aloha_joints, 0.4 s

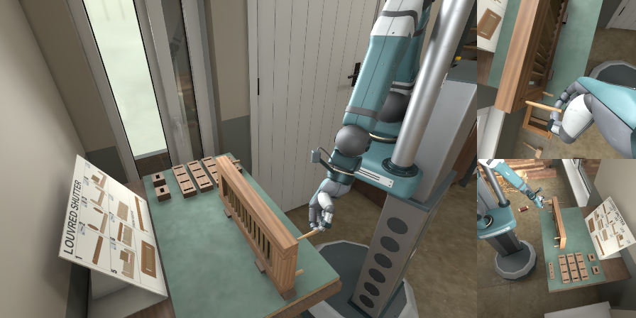R joints -98 18 132 2 141, -22 486 167, -49 72 -49, 54 -19 -82, 0, tips 17 35 106, 19 55 107, 7 44 63. Torso joints 653. Base. Camera -226 881 649, 66 -53 -53, -65 -76 -5
[-1.719, 0.317, 2.300, 0.035, 2.458, 0.00, 0.017, 0.035, 0.106, 0.019, 0.055, 0.107, 0.007, 0.044, 0.063, 0.653, 0.000, 0.000, 0.000]

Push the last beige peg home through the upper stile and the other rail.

[-1.717, 0.329, 2.283, 0.041, 2.456, 0.00, 0.018, 0.040, 0.104, 0.019, 0.050, 0.105, 0.007, 0.045, 0.063, 0.653, 0.000, 0.000, 0.000]
